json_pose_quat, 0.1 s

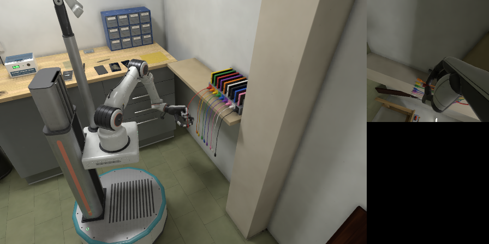R 532 249 651, 27 -92 -28, 96 26 7, 0, tips 24 54 154, 27 78 156, 9 64 90, -14 59 80, -31 59 73. Base. Camera 271 -1059 1728, 13 78 -61, 98 -18 -1
{"arm": {"position": [0.532, 0.249, 0.651], "rotation": [0.491, 0.504, 0.623, -0.342], "gripper": 0.000, "thumb": [0.024, 0.054, 0.154], "index": [0.027, 0.078, 0.156], "middle": [0.009, 0.064, 0.090], "ring": [-0.014, 0.059, 0.080], "little": [-0.031, 0.059, 0.073]}, "base": [0.000, 0.000, 0.000]}

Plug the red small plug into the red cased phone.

{"arm": {"position": [0.497, 0.243, 0.682], "rotation": [0.464, 0.581, 0.591, -0.312], "thumb": [0.028, 0.073, 0.144], "index": [0.029, 0.060, 0.146], "middle": [0.009, 0.064, 0.089], "little": [-0.031, 0.060, 0.073]}}
